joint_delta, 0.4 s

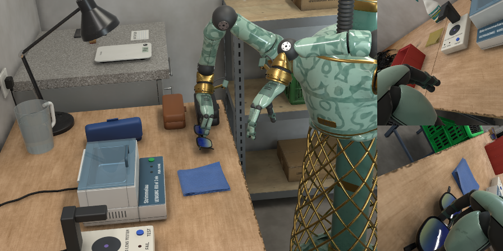R joints 139 24 -57 124 -96 58 -7, 270 -360 34, 14 -21 -97, 66 75 -7, 34, tips 13 7 105, 13 70 106, 6 37 55. L joints 135 5 68 87 100 69 -101, 430 -22 218, 0 0 -100, -100 0 0, 81, tips 13 10 103, 18 -89 104, 3 -89 105. Torso joints 570. Camera 1432 664 867, -65 -60 -47, -66 75 -6

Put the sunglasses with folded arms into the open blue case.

R532454461509485516575485t500508500i500492500m500500500 L500501500501500500500500
